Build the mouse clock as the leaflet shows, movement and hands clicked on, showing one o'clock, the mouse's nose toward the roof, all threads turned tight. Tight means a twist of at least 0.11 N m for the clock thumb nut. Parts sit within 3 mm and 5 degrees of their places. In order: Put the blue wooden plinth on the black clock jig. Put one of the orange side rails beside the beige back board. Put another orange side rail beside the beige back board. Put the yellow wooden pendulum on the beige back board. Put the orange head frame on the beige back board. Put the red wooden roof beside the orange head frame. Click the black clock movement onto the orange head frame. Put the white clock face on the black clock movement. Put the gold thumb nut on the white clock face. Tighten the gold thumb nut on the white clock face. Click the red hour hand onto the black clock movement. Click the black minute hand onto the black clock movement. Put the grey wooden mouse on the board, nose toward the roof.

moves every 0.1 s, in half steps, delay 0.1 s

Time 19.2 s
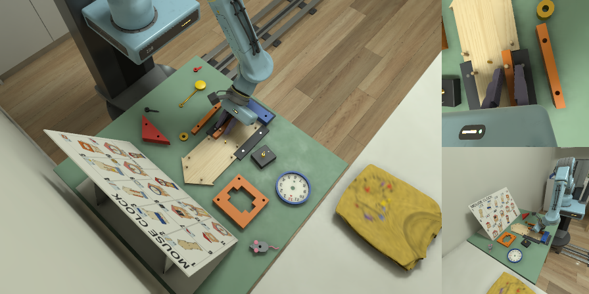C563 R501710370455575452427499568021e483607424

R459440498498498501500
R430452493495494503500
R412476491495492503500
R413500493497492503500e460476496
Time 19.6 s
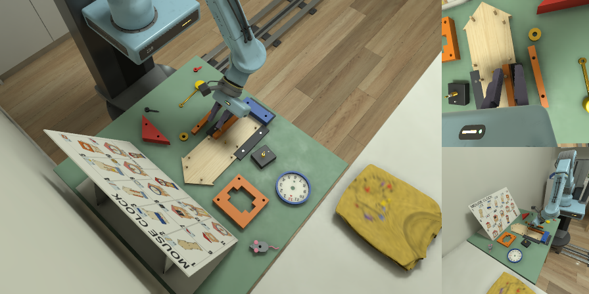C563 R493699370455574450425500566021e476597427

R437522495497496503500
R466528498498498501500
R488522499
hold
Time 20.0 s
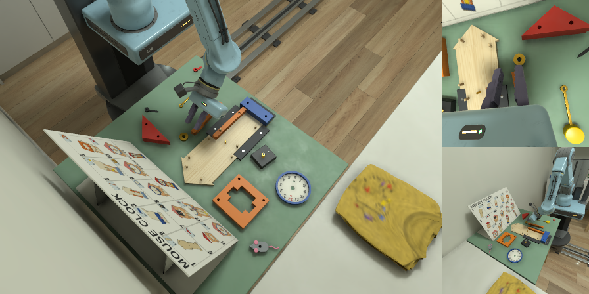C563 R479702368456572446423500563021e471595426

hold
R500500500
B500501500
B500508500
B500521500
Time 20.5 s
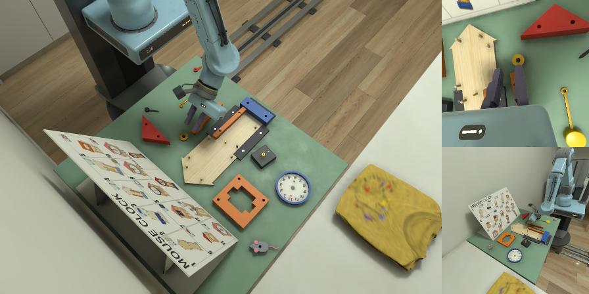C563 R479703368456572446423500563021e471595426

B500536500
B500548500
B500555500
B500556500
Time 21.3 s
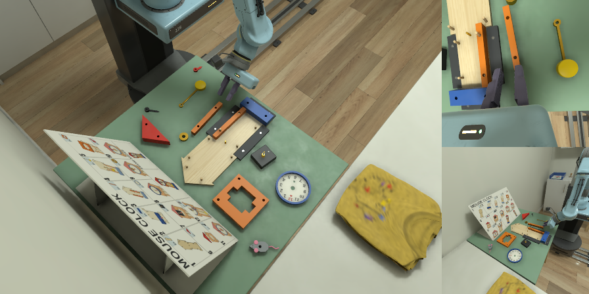C563 R504703396456572446423500563021e496595453

hold
hold
R497508497 B500500500
R499512498
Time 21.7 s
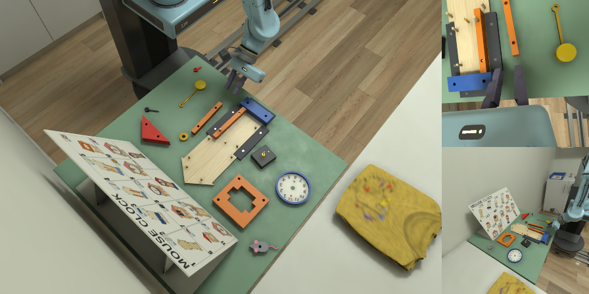C563 R507703400456572446423500563021e499595457

R500510498500498500500
hold
hold
hold
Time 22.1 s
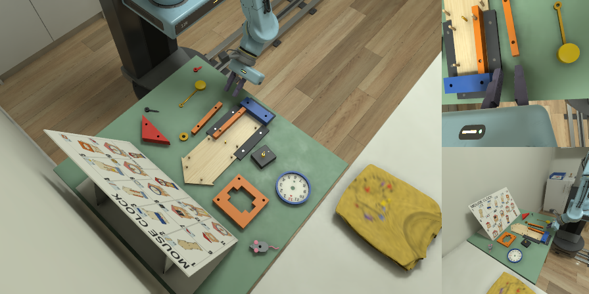C563 R507705400456572446422500563021e500597456

hold
R486510497
R475520492500498500500
R475526492
R483526494500496500500
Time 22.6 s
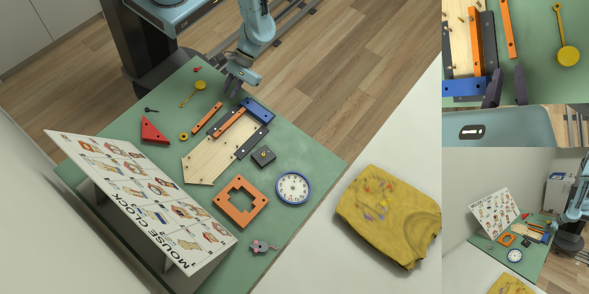C563 R505707399457572446422500562021e500597455

R490524498
R496518499
R500510500
hold
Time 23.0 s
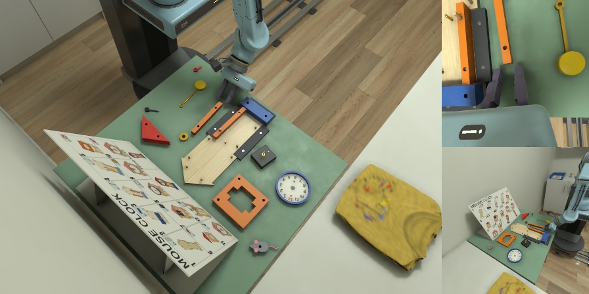C563 R502712398458572445421500561021e501600453

hold
hold
R502500499500500500479
R503500497
R503500497
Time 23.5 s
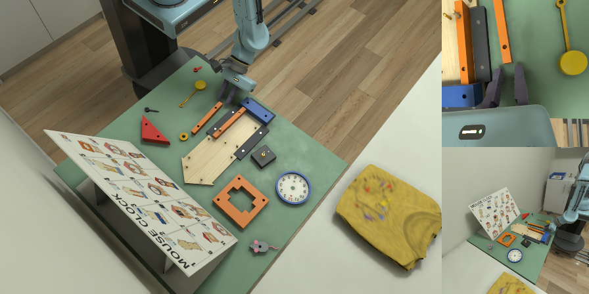C563 R502712398458572445421500561020e501601452

R502500499
hold
hold
hold
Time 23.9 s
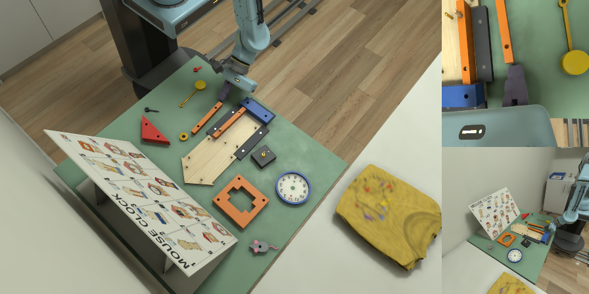C563 R503712398458572445421500561000e501601452

R498500501500500500521
R495500503
hold
hold
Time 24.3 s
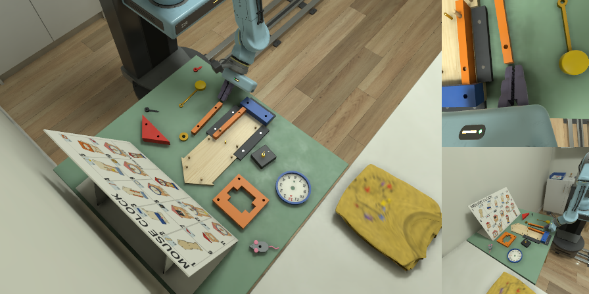C563 R502712398458572445421500561008e501601452

hold
hold
hold
R501482502
R503466503
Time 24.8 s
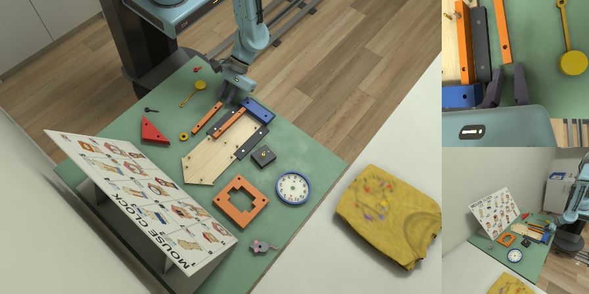C563 R502712398458572445421500561021e501601452

R513466505500502500500
R523476508500504500500
R525484508500504500500
R519488507
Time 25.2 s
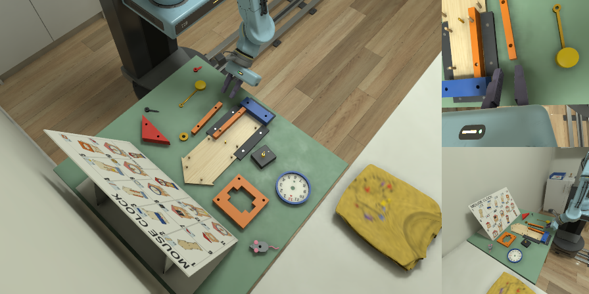C563 R506706399457572446422500562021e500597456

hold
hold
hold
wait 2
R489510495
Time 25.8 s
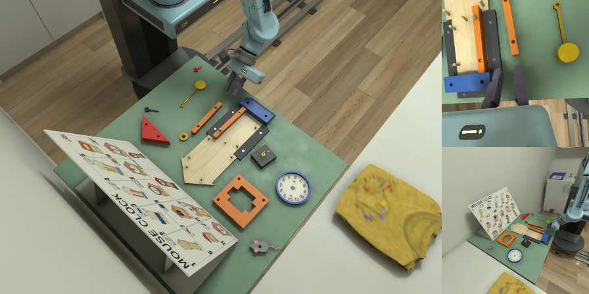C563 R507705400456572446422500563021e501596457

R477520492500498500500
R475526492
R481526493500498500500
R487526495
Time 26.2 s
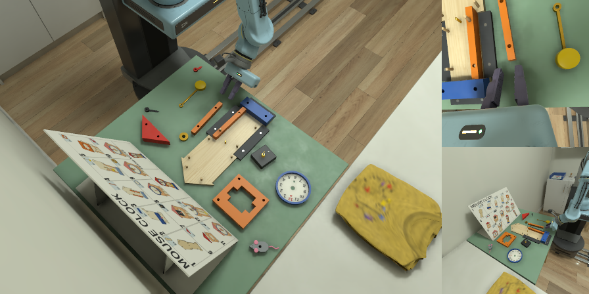C563 R504708399457572445422500562021e500598455

R494518499
R500510500
hold
hold
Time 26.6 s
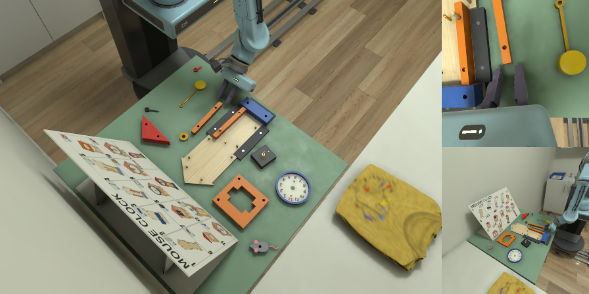C563 R502712398457572445421500562021e501601453

hold
R502500499500500500479
hold
R504500499
hold
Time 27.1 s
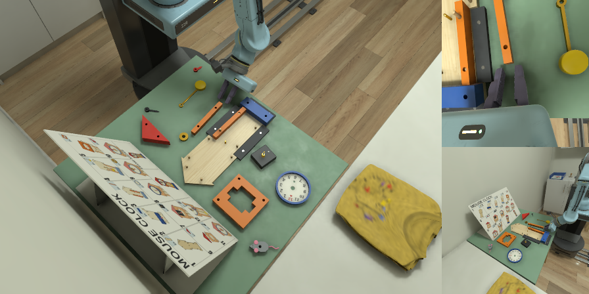C563 R502712398457572445421500562014e502601453

R502500499
hold
hold
hold
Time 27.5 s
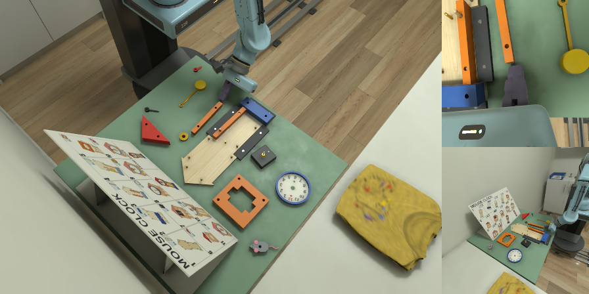C563 R503712398457572445421500562000e502601453

R498500501500500500521
R495500503
R495500503
hold
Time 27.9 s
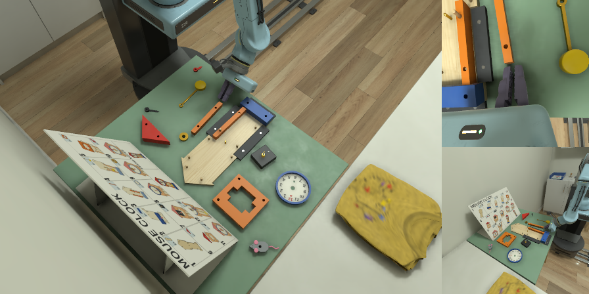C563 R502712398457572445421500562012e502601453

hold
hold
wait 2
R501482502
R503466505
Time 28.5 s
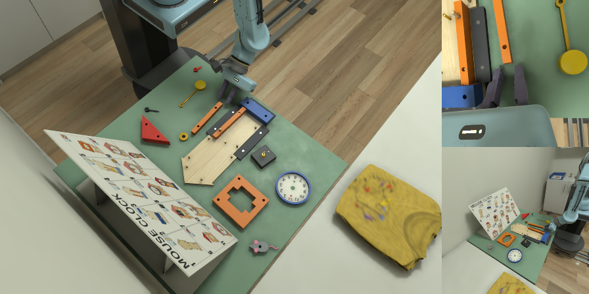C563 R502712398457572445421500562021e501601453

R507466512
R514478518
R516484518
R511488515
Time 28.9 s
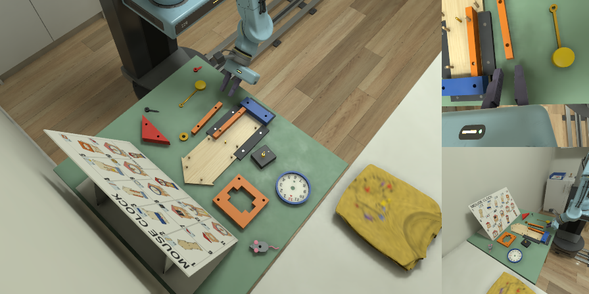C563 R504706401457572445421500562021e500596457

hold
R501498502
hold
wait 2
R489508485498500501500e495510486
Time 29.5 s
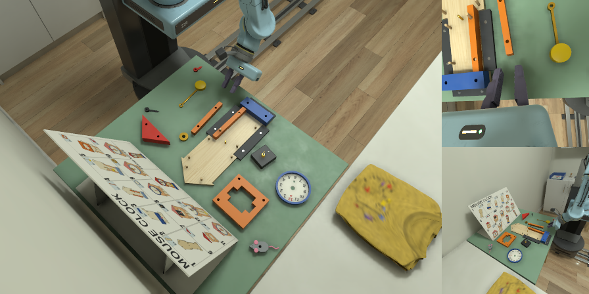C563 R505704402457572445421500562021e500595458

R479518470495500503500
R474526465495500503500
R478526472495498505500
R486524482
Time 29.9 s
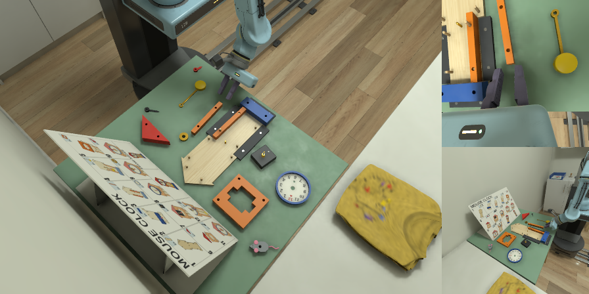C563 R502708397456570444421500562021e500598454

R496522493
R498514500
hold
hold
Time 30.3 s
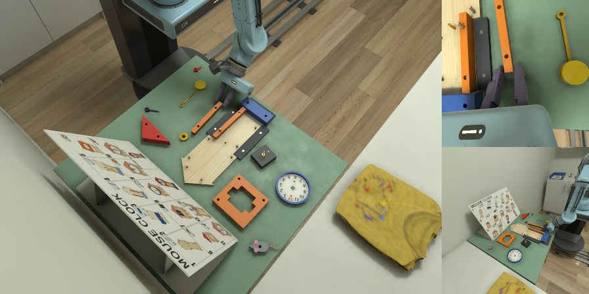C563 R500712395455568442421500561021e502602452

hold
R502498499500500500479
R503498497
R503500497
R502502499
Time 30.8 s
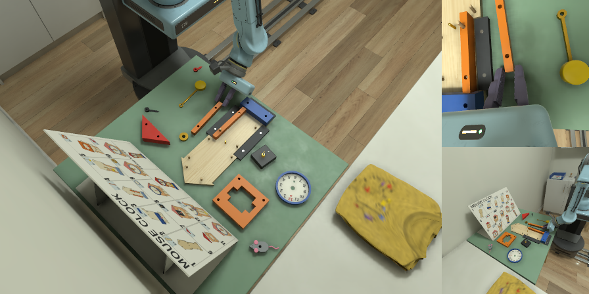C563 R500712395455568442421500561014e502602452

hold
hold
hold
R504474493
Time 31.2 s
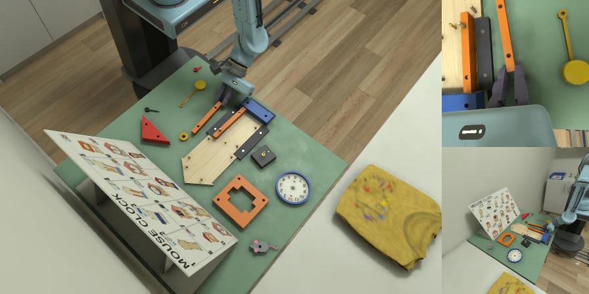C563 R500712395455568442421500561013e502602452

R509448482500502500500
R519442457500504500500
R534452430500506500500
R541468415500506500500
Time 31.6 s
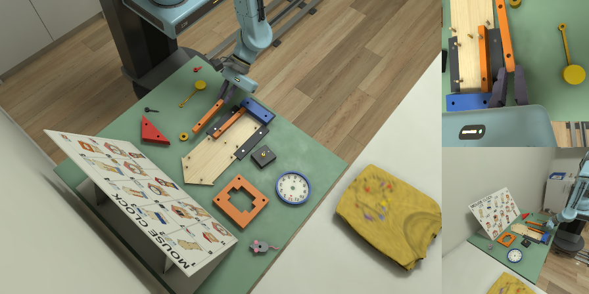C563 R503704390455568443422500562013e500599454

R545478410500506500500e503540462
R542492414500506500500
R539502417498504500500
R527516441498502500500
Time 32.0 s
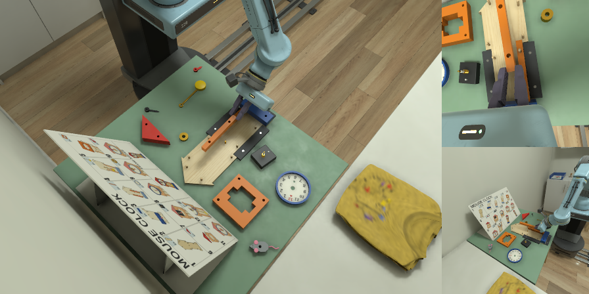C563 R512699371452569446425500566013e500607446

R517522463498502500500
R508516483
hold
hold
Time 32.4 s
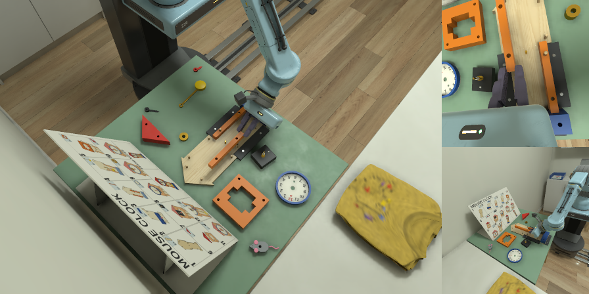C563 R516702362451568446426500567013e503616442

hold
hold
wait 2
R503508497502500500500
R505516495
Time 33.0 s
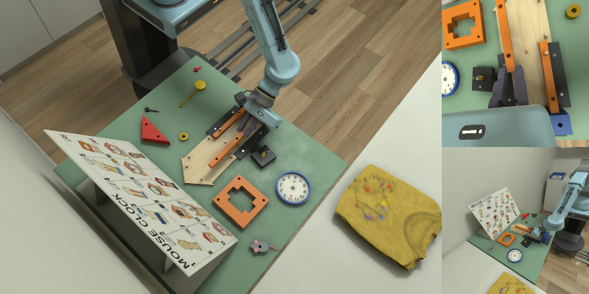C563 R516702362451568446426500567013e503616442

R503520497
R502520500
R500520500
R500522500
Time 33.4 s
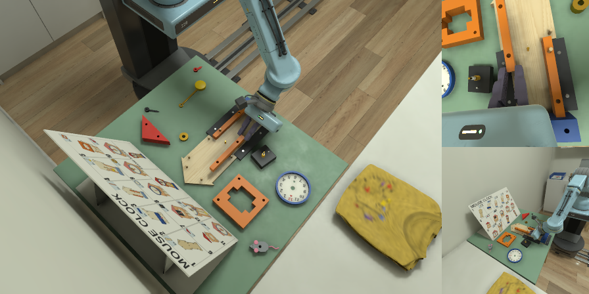C563 R517707361451569446426500567013e504619440

R500522500
R500524500
R500512500
hold
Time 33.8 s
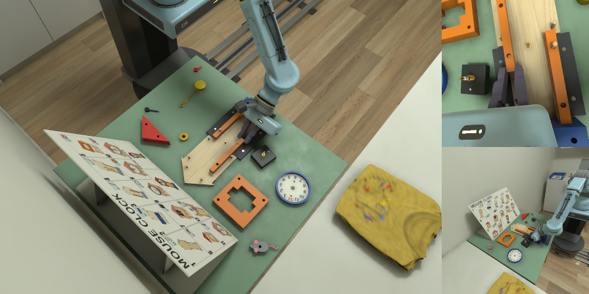C563 R517710361451568446426500567013e505621439

hold
R497502503502500499510
R495500505502500499508
hold
hold
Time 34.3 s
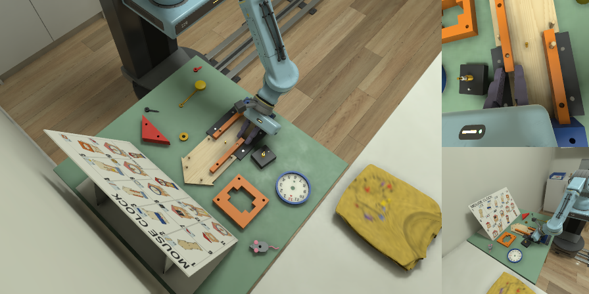C563 R517710362451569446426500567021e505621440

hold
hold
hold
R495476495
R487458486498500501500
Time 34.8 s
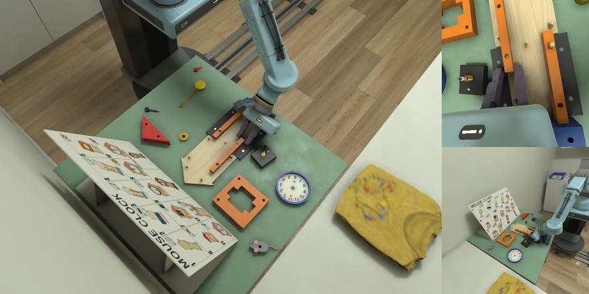C563 R516710362451569446426500567021e505621440

R469460468495500503500
R455478450495500505500
R454488452495500505500
R467496465497500505500e481510485
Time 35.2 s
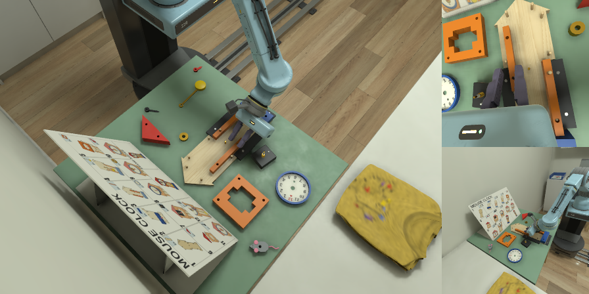C563 R509703354450566444426500567021e501618439

R486500482
R494502492
hold
hold
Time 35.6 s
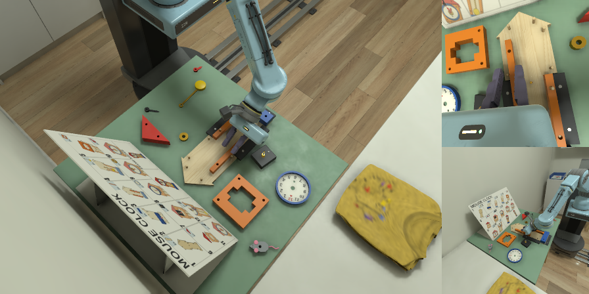C563 R506702350448565444426499567021e499620436

hold
R492510490498498500500
R484522480
R481530479
R486530482
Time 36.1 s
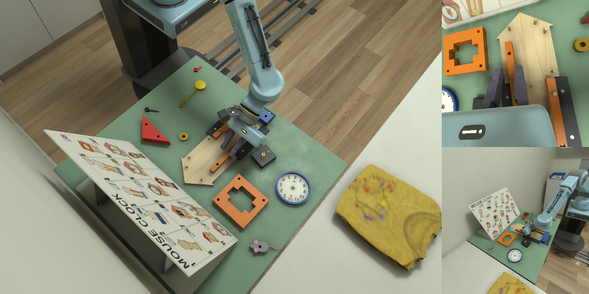C563 R504705348449564443425500566021e498622435

R490526489
R497520495
R500510500
R502504500
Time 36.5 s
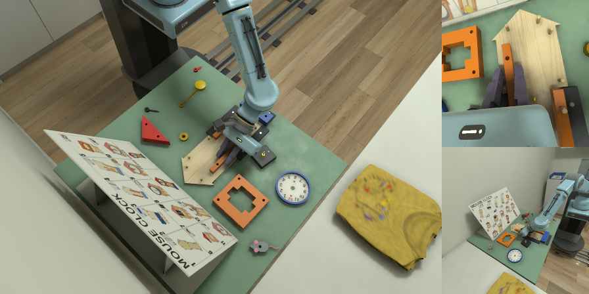C563 R502710346449564443425500566021e498627432

hold
hold
R502500499500500500479
hold
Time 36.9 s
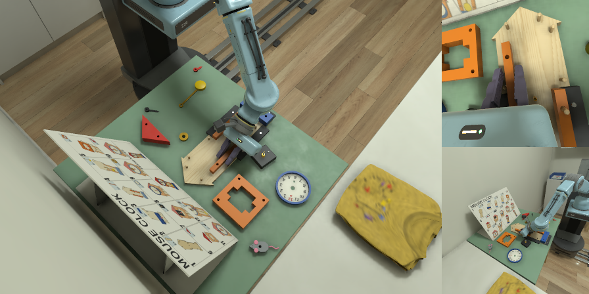C563 R502711346449564443425500566021e498627432

R503500497
hold
hold
R500500500
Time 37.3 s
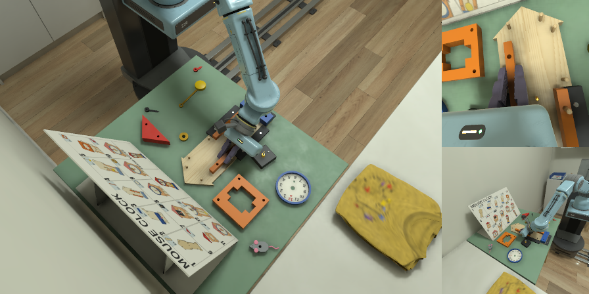C563 R503711345449564443425500566013e498627432

hold
hold
R500480500
R505460505
R524458529
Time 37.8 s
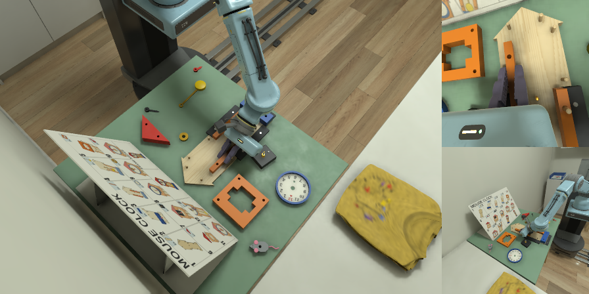C563 R503709345449564443425500566013e498627432

R545470550
R554480559
R548490555
R537502542
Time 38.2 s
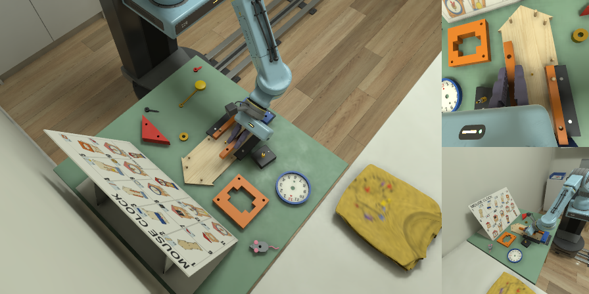C563 R511702354449564442425500566013e502619439

R528506530e512496511
R513506515
hold
hold
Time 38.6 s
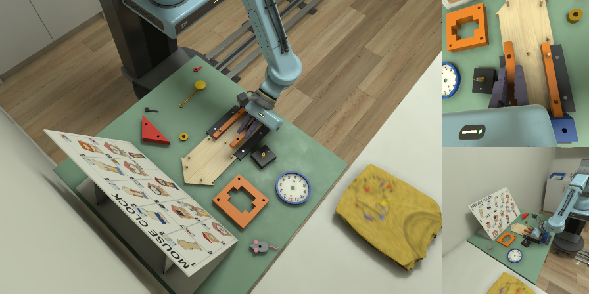C563 R517703361449564443425500566013e505618442

hold
hold
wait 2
R500510498498498500500
R500518498
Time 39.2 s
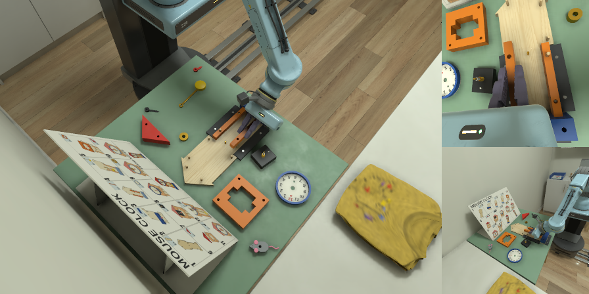C563 R517703361449564442425500566013e505618442

R500526500500498500500
R500526500
R500528500
R500524500
